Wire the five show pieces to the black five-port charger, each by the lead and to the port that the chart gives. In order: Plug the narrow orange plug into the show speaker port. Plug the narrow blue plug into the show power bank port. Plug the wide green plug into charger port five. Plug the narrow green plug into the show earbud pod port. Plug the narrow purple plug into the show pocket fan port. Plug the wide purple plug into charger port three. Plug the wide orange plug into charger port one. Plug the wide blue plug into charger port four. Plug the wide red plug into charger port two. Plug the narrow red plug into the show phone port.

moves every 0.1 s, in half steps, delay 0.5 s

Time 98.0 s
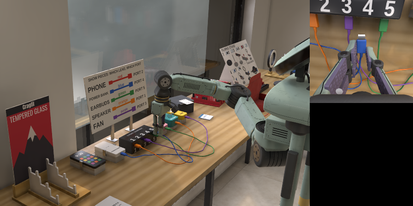C521 R508692655499600501556500583016e595654666

hold
hold
R493500505e500496498
R487500510e493496497
R486500512e491500497
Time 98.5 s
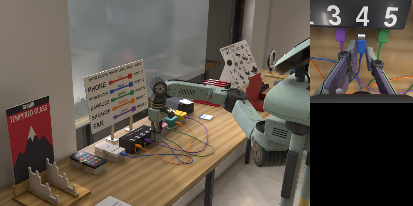C521 R507699657501600501557499582016e594657667

R485500510500500502500e490500498
R487500508
R487500508
R485500510
R484500513
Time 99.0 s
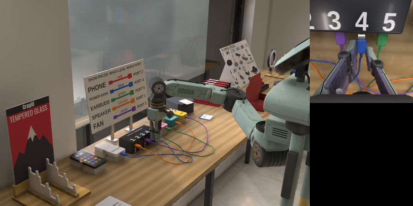C521 R505699659501600500557499582016e593656666

R486500512
hold
hold
R495500505
R496500503
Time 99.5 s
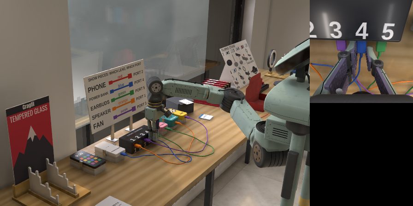C521 R502699660501600500557500582016e590657666

R500500502
R502500500
hold
hold
hold
hold
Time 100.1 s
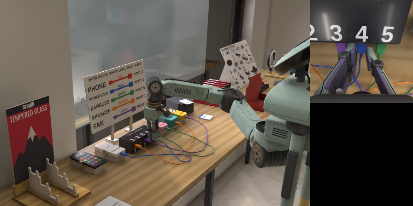C521 R502699660501600500557500582016e590657666

R502498500500500500510
R502498500500500500509
hold
hold
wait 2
R502484498
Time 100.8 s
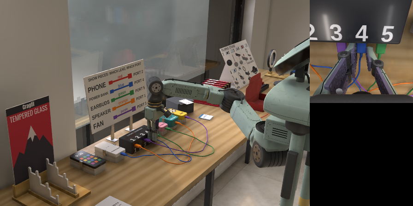C521 R503699660500600500557500582021e591657666

R504466499
R515450504504496501500e516472496
R530444510509490505500e536468499
R550456521516484510500e565472504
R563474531520478513500
R570486536524476513500
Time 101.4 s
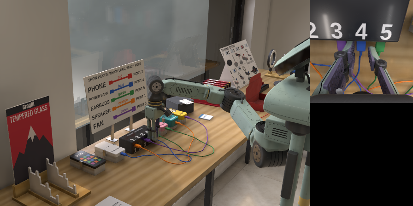C521 R503695660499600500557500582025e591655666

R572486536526474512500
R572486536526474510500
R572486538526476510500e602508493
R579488541527474506500e607510486
R583488540527474502500e602516481
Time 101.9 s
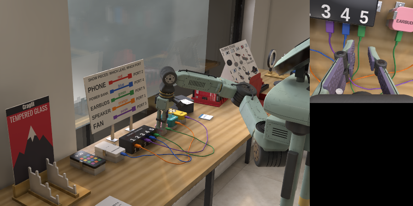C521 R516686666489598515544491589025e609651667

R589490543523472494500e600520477
R598492548523472489500e597522471
R600494550522472485500e590520466
R600498548519472479500e580518464
R600498548515472476500e571512461
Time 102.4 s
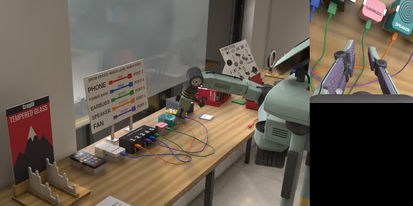C521 R534682675477592532526474593025e632653666

R600500548512474472500e565506460
R602500549510474470500
R602502547508472471500
R600504546504472473500
R600506546498472474500e543508463
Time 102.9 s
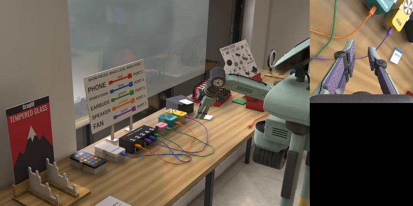C521 R562681689478587544494454588025e660659656

R596510544490472475500e534502469
R593514543487472478500
R585518538481474481500e516498483
R578520535477476483500e508474485
R573518531476476485500e501472492
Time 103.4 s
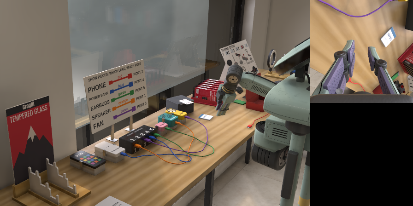C521 R589682701489589544460455580025e674663646

R576518533474476488500e495472497
R573518531472474490500e490472501
R571520532472476490500e484468504
R561524527479480493500e483470507
R550530523483482494500e485488510
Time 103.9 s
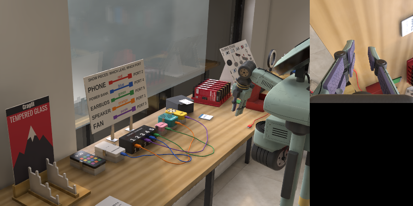C521 R610686711495596528438475574025e678662642

R532532513489488496500
R515532506
R504520501
R500506500500500500500
hold
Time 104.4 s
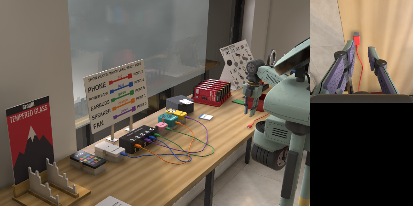C521 R629692719499600503421498562025e675654643

hold
R498512500
R498526500
R498540500500498500500
R498544500e508516497
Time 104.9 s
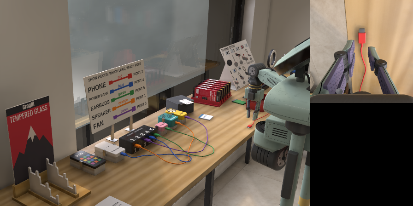C521 R631696720500600500420500560025e675657644

R498540500e506516499
R500528500e506512497
R500516500
hold
R500500500
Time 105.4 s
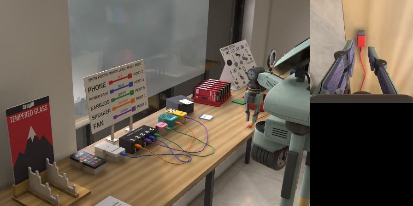C521 R630704720500600500419500559025e676660644

R500500500500500500475
hold
hold
hold
hold
hold
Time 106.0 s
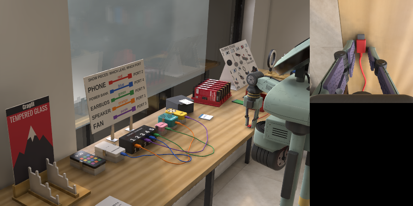C521 R630708720500600500419500559025e676662643

hold
hold
hold
hold
R500484500
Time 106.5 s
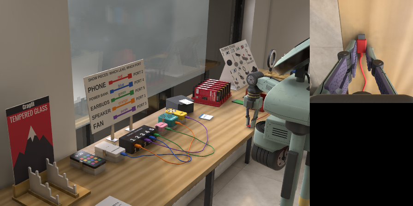C521 R630708720500600500419500559016e676662643

R500464498
R491446491504504501500
R479438479508508501500
R462446461517516504500e520470469
R445460445523522507500e532474455
R440474436526526508500e533482453
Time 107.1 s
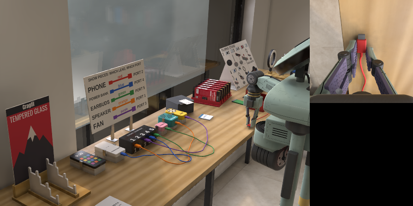C521 R630704720500600500419500559016e676660643

R436476435526526510500e528486457
R436476435526526510500e523486462
R436474435524524513500e514482470
R436476435524524515500e508480474
R433476433523524517500e505478479
